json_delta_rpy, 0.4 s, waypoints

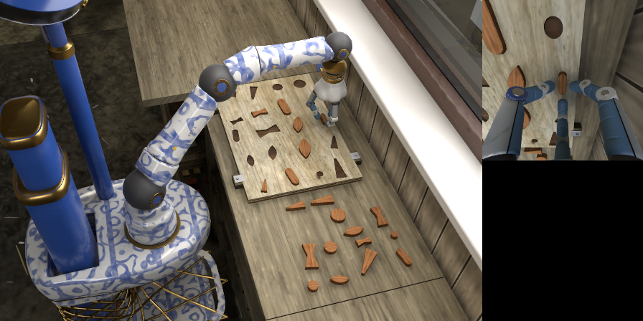R 611 130 843, -1 0 -100, 86 -51 -1, 29, tips 0 -23 147, 19 11 146, -20 12 146. Base. Camera 90 -921 1943, 16 64 -75, 97 -25 0

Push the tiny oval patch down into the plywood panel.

{"arm": {"position": {"x": 0.3, "y": 0.3, "z": 8.2}, "grip": 0.19, "thumb": {"thumb_x": 0.0, "thumb_y": 3.2, "thumb_z": 0.1}, "index": {"index_x": -1.3, "index_y": -1.2, "index_z": 0.1}, "middle": {"middle_x": 2.5, "middle_y": -1.1, "middle_z": 0.1}}, "base": {"forward": 0.2, "left": 0.0, "turn_left": 0.0}}
